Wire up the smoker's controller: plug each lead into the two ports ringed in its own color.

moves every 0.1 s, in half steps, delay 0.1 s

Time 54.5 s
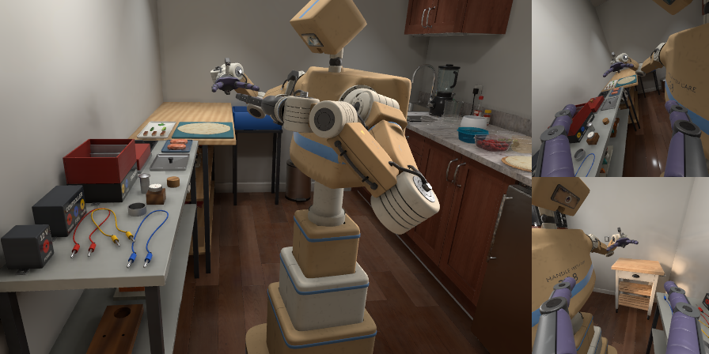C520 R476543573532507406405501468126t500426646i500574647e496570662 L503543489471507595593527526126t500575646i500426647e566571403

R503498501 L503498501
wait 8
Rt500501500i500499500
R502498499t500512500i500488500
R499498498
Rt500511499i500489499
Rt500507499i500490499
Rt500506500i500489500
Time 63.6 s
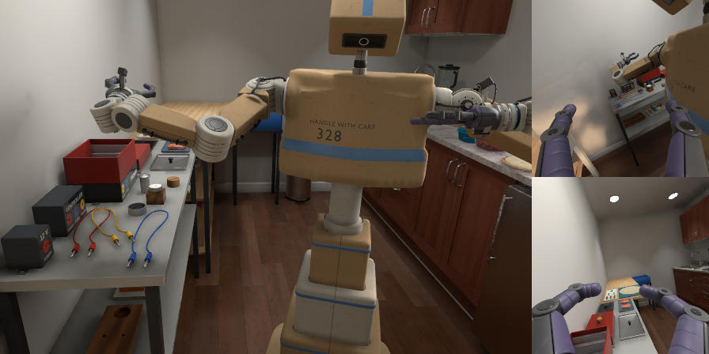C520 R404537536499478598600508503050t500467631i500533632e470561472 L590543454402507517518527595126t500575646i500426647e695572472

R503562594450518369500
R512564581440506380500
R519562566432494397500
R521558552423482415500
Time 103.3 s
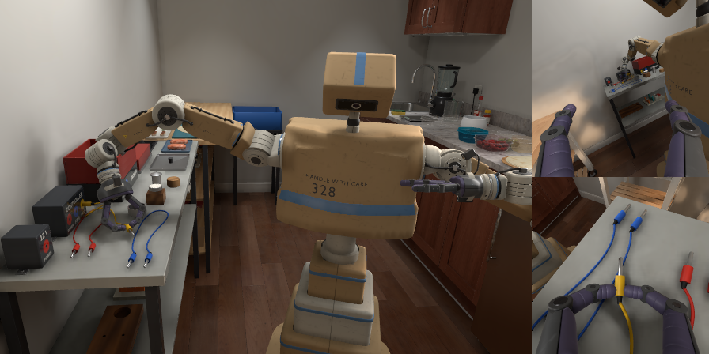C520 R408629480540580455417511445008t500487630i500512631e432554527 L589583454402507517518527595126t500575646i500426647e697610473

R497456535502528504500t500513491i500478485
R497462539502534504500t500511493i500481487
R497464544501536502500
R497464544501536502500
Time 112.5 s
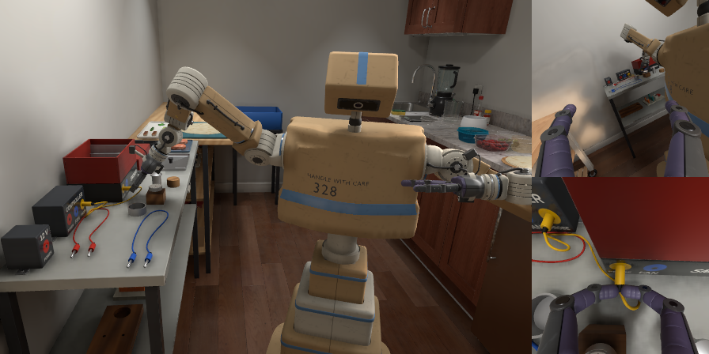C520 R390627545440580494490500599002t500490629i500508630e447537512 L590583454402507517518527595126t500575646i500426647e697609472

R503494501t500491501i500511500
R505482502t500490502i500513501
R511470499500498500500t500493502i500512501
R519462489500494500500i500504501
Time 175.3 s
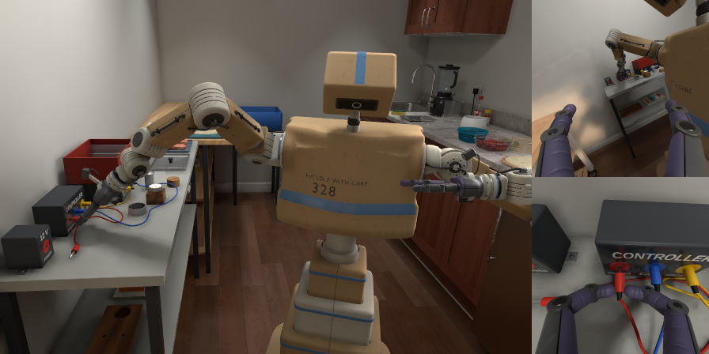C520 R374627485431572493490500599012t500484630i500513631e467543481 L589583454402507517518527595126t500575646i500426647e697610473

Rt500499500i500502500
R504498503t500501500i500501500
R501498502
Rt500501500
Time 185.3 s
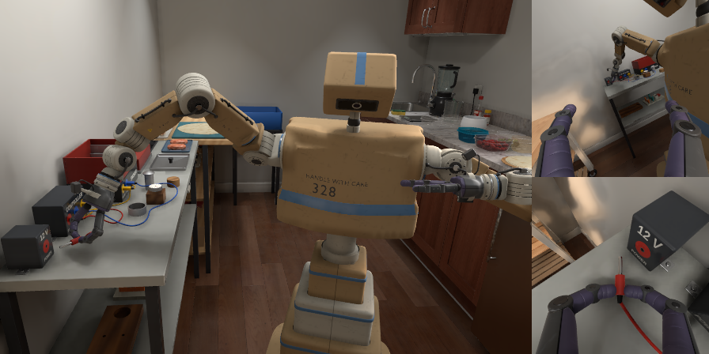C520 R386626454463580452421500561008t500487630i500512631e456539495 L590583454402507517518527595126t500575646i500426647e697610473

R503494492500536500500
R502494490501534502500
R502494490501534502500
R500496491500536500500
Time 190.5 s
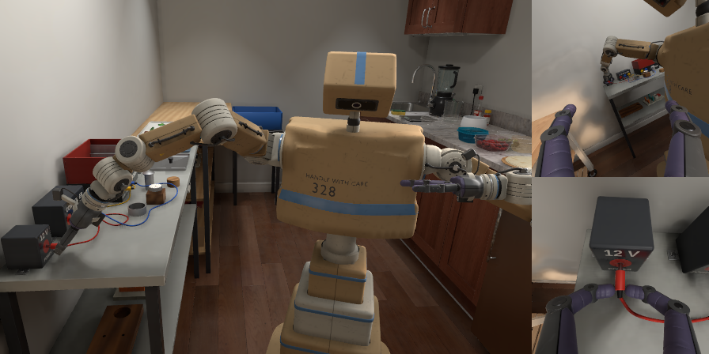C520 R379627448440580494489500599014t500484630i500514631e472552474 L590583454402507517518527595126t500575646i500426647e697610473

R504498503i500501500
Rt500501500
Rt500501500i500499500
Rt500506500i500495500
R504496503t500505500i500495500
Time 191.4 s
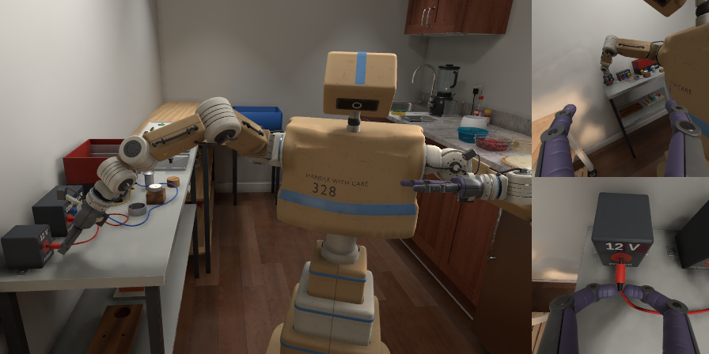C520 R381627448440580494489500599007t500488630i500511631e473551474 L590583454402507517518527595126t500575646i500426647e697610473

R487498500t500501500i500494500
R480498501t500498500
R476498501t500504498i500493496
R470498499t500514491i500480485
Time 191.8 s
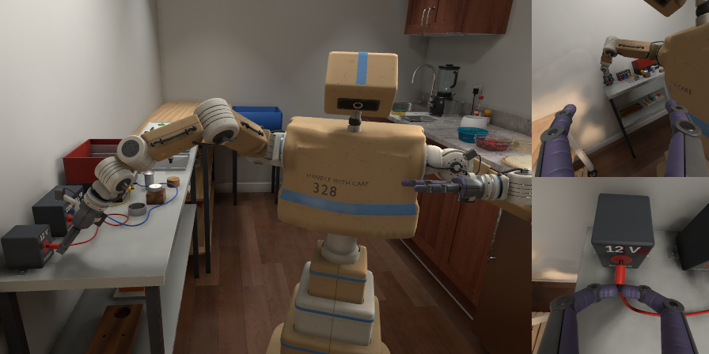C520 R380627448440580494489499599003t500488630i500508631e471552474 L590583454402507517518527595126t500575646i500426647e697610473

R470500497t500522484i500470472
R475498499t500523481i500467468
R475498499
hold
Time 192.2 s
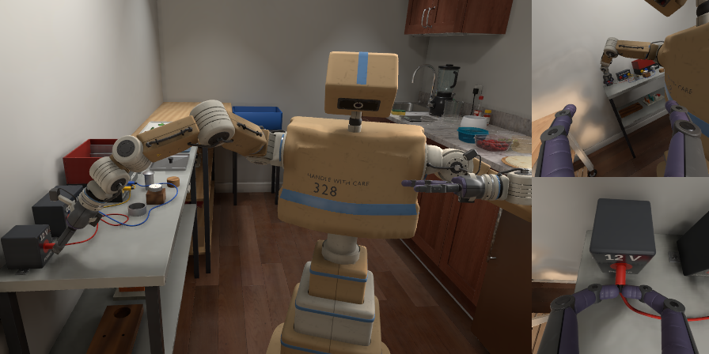C520 R377627448440580494489499599003t500490629i500509630e468553475 L590583454402507517518527595126t500575646i500426647e697610473

R475498499498502501500
hold
hold
R487498502t500522482i500466469
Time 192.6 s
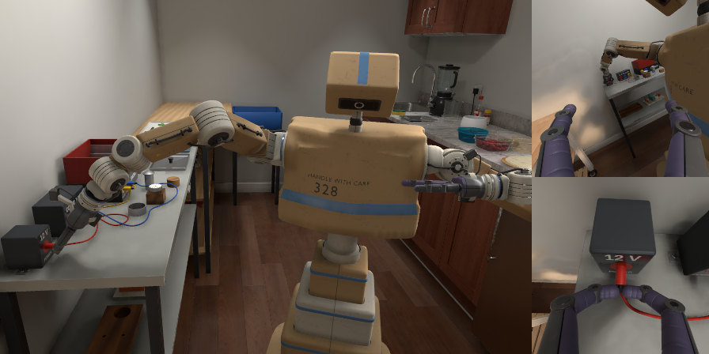C520 R377627448441580494490499599003t500490628i500510630e468554475 L590583454402507517518527595126t500575646i500426647e697609472

R497498504t500515488i500474479
R499498503t500501498i500493494
R499494503t500490502i500509500
R502486504t500488503i500512501
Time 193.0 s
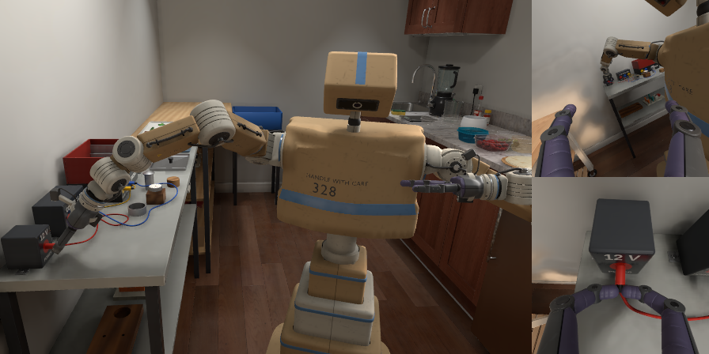C520 R377627448440580494490500600003t500489628i500509629e469553474 L589583454402507517518527595126t500575646i500426647e697609472

R506474504t500488503i500514502
R513462505500500500500t500494500i500508501
R520448504499500503500t500500499i500502500
R528438507499500507500e537462509
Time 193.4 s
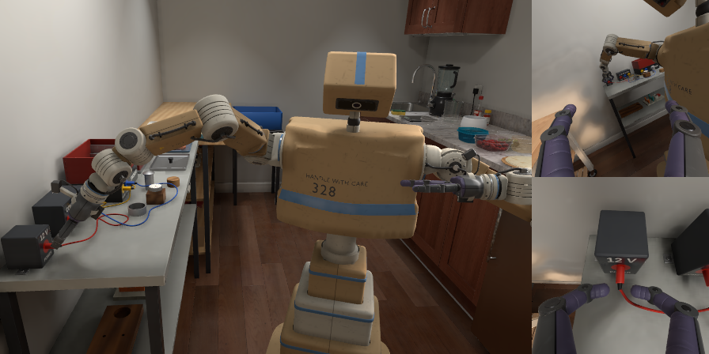C520 R379621448440579494490500599027t500478630i500521631e472550475 L590583454402507517518527595126t500575646i500426647e697610473

R534430506500500509500e549460510
R537428507500500509500
R537428507499500512500
R537436507499500512500
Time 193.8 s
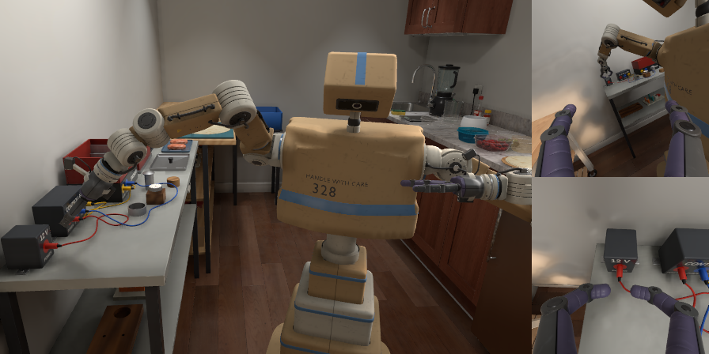C520 R387606449434575493489500599025t500479630i500521630e482541477 L590583454402507517518527595126t500575646i500426647e697610473

R529446506498500510500
R518462505
R511476504499502503500
R504488503
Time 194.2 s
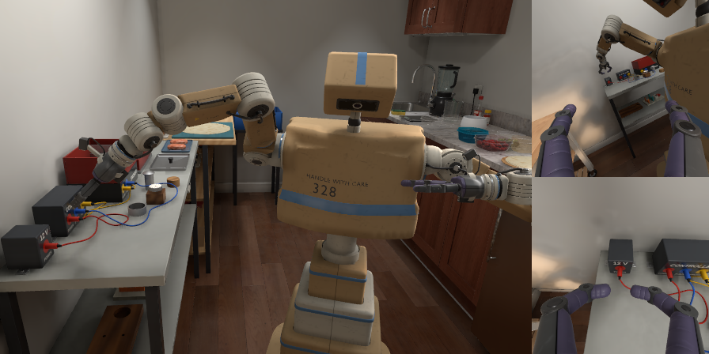C520 R392596450430571492489501599025t500479630i500521630e493537478 L590583454402507517518527595126t500575646i500426647e697610473

hold
hold
hold
hold
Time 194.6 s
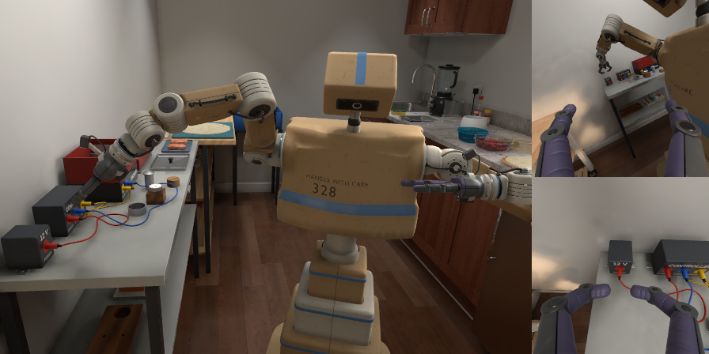C520 R393595450429570492490501600025t500479630i500521630e495536479 L590583454402507517518527595126t500575646i500426647e697610473

hold
hold
hold
hold
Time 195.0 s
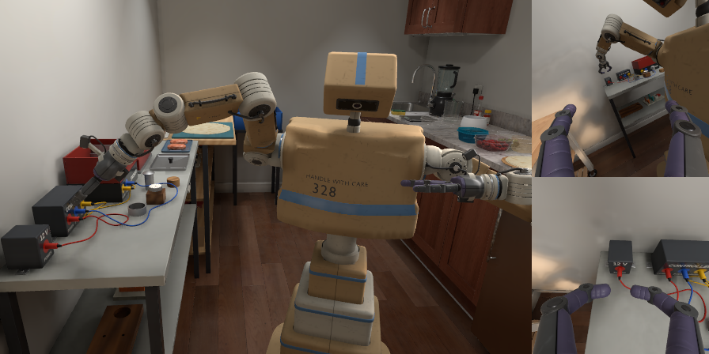C520 R393595450429570493490501600025t500479630i500521630e494536479 L590583454402507517518527595126t500575646i500426647e697610473

done
